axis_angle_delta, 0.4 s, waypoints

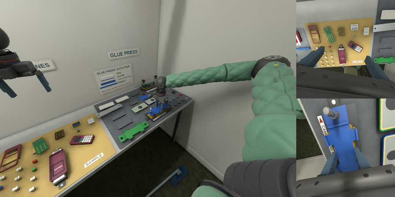R 644 -336 50, 0 0 -100, 95 30 0, 46. L 677 299 322, 0 0 -100, 0 -100 0, 110. Base. Camera 143 -34 552, 75 -31 -59, -38 -92 0

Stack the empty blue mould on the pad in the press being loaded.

right position: 0.0 0.0 -0.8; gripper: 5.9
left position: 0.0 0.0 0.0; rotation: -0.66 -0.75 -0.01 0.1
base: 0.0 0.0 0.0
